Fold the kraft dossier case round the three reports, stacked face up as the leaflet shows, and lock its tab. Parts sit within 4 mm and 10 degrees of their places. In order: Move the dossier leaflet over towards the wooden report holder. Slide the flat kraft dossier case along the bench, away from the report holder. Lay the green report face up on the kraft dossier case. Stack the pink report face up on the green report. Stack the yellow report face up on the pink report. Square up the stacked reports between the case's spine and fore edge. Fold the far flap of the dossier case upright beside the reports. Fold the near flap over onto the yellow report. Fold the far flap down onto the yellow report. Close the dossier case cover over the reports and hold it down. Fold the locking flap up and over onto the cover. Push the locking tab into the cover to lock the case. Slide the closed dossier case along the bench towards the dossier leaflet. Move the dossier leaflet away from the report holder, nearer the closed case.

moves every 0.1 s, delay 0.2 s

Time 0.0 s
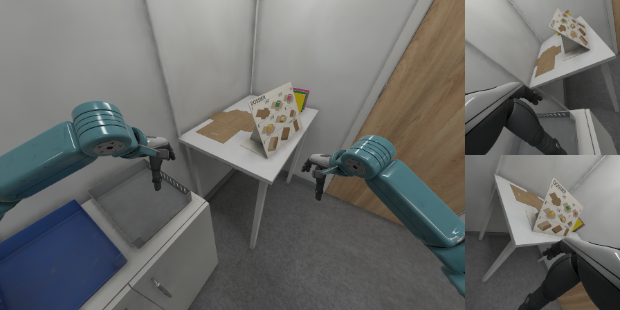C540 R564605338500600500500500600096t515488623i521606624m504606625e608588265 L451586332500600500500500400096t515512623i521394624m504394625e387563279

hold
R500497500 L500497500
R500490500e497494499 L500491499e504500499
R500482500e495487497 L500482499e507496497
R500476499e494481497 L500475499e508490497
R500472499e494479499 L500472500e509487499
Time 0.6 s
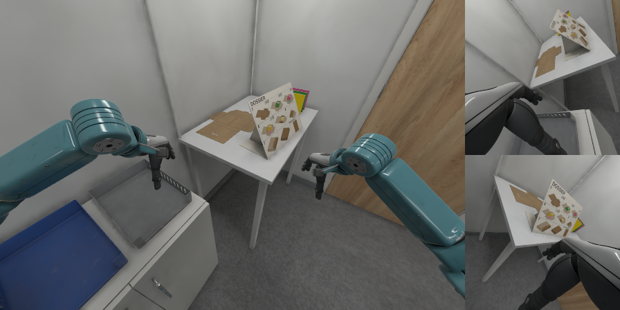C540 R563604339500600500500500600096t515488623i521606624m504606625e607589265 L451585332500600500500500400096t515512623i521394624m504394625e388565279

R500474500e495479499 L500475501e508486498
R500477501e496479498 L500478501e506485497
R500479500e496480497 L500479500e505485497
R500479500e496480497 L500479500e506486497
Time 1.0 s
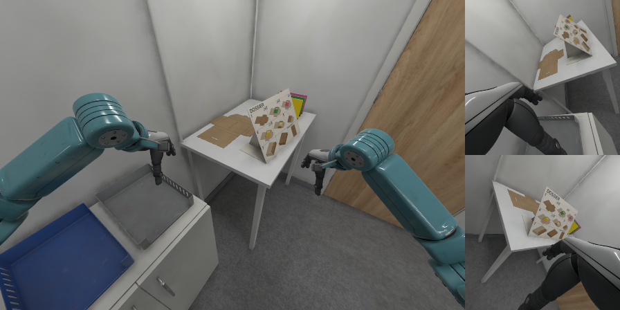C540 R564603342500600500500500600096t515488623i521606624m504606625e605591268 L451584335500600500500500400096t515512623i521394624m504394625e392570282

R500482500e496481497 L500481500e506487496
R500487501e496484495 L500486500e506491495
Re496493497 L500495500e505499497
Le504503499
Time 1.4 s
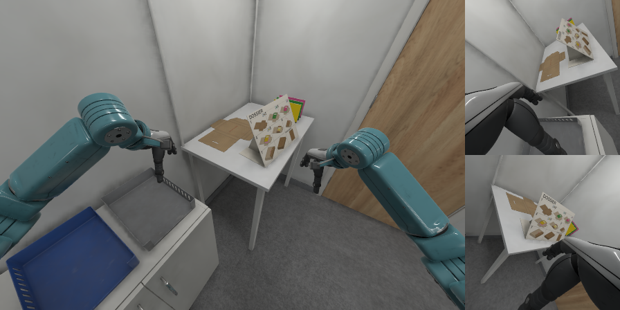C540 R564605344500600500500500600096t515488623i521606624m504606625e603591269 L451585338500600500500500400096t515512623i521394624m504394625e394573283

hold
hold
hold
hold
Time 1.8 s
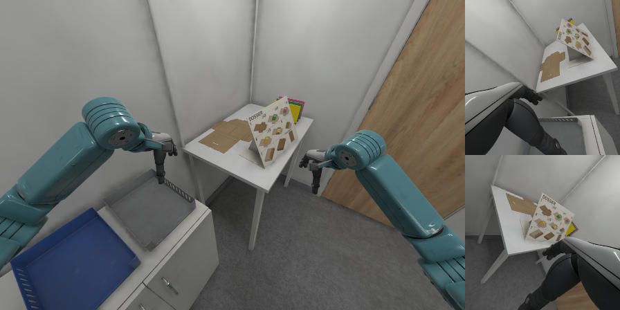C540 R564606345500600500500500600096t515488623i521606624m504606625e602592268 L451586338500600500500500400096t515512623i521394624m504394625e396575282

R489491517498497494500t500505501i500495501m500494500
R477482534495494487500t500511501i500489501m500489500
R470477543494493484500t500511501i500488501m500488500
R471477542494493483500t500513500i500489500m500488500 L499500501
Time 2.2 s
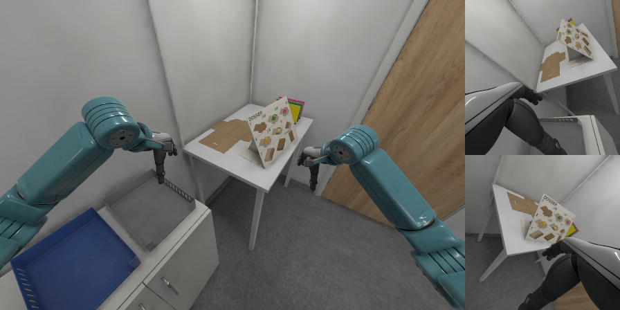C540 R561604349506600498497502600096t515491624i521602625m504603625e600590272 L450586338500600500500500400096t515512623i521394624m504394625e395575283

R472477540495492483500t500512500i500489500m500488500
R473477540495492484500t500512500i500489500m500488500
R473479539495493485500t500512500i500489500m500488500
R474481537496493486500t500505500i500498500m500499500
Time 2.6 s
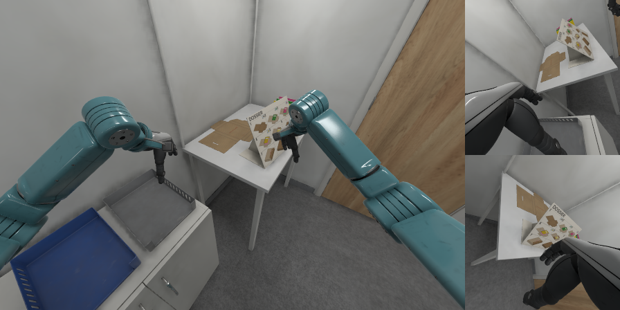C540 R551595364527596491490512599068t515505624i521588626m504589625e582576293 L451586338500600500500500400096t515512623i521394624m504394625e396575282

R482487525498495490500t500498500i500499500m500499500
R493494511t500502500i500497500m500497500
R500500502500499499500t501511499i500491499m500495499
Rt500500499i500499500m500499500
